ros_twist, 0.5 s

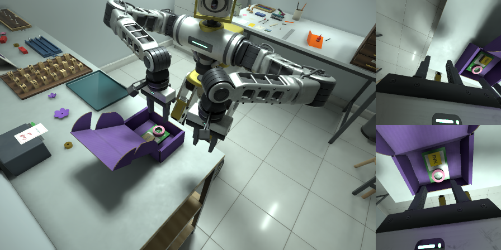R 431 60 113, 0 0 -100, -4 -100 0, 58. L 461 266 142, 1 0 -100, 14 -99 0, 40. Base. Camera 820 420 618, -59 -36 -72, -59 80 9

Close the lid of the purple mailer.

right_twist: {linear: {x: 0.089, y: -0.062, z: 0.089}, angular: {x: 0.00, y: 0.14, z: 0.00}}
right_gripper: {position: 0.025}
left_twist: {linear: {x: -0.005, y: -0.082, z: 0.167}, angular: {x: 0.00, y: 0.02, z: -0.28}}
left_gripper: {position: 0.000}
cmd_vel: {linear: {x: 0.000, y: 0.000}, angular: {z: 0.000}}
